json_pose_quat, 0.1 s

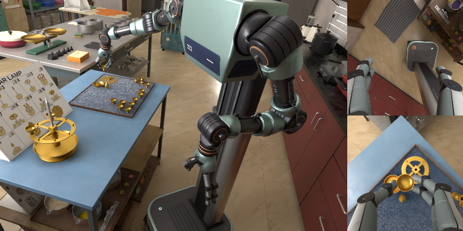R 298 -828 914, 5 -34 -94, -99 -16 1, 27, tips 0 -23 146, 12 22 147, -12 19 146. L 203 236 912, 0 0 -100, -1 -100 0, 126, tips 0 75 145, 12 -74 147, -12 -74 147. Base. Camera 570 646 1526, -41 -73 -55, -90 43 10
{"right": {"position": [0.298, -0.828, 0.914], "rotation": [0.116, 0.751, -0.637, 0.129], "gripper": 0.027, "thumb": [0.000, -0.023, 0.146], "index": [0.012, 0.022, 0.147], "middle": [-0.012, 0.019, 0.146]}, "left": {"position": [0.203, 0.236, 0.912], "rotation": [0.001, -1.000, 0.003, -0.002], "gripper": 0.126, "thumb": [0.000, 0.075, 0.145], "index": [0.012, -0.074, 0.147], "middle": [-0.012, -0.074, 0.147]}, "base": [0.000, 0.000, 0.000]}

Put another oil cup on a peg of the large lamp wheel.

{"right": {"position": [0.333, -0.779, 0.925], "rotation": [0.115, 0.751, -0.637, 0.129], "gripper": 0.012, "thumb": [0.000, -0.013, 0.142], "index": [0.012, 0.013, 0.144], "middle": [-0.012, 0.014, 0.145]}, "left": {"rotation": [0.001, -1.000, 0.003, -0.003]}}
